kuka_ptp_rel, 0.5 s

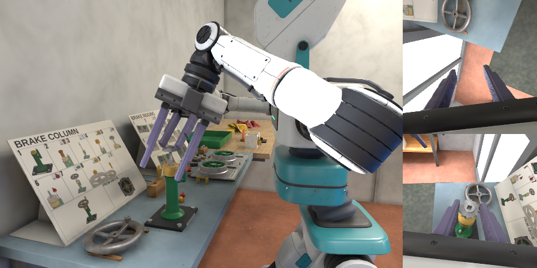R joints 90 19 -72 106 -101 61 20, 445 144 1050, 26 70 -67, 94 -35 0, 45. L joints 127 83 -93 125 -90 106 -36, 389 404 1060, 38 18 -91, -88 -22 -41, 60. Torso joints 303. Camera 226 901 1219, 17 -97 -18, -99 -17 -1

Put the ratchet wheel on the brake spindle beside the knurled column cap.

R: PTP_REL {A1 -2.92, A2 0.65, A3 -2.07, A4 1.39, A5 -3.50, A6 -2.13, A7 0.52}
R: GRIP(35.2)
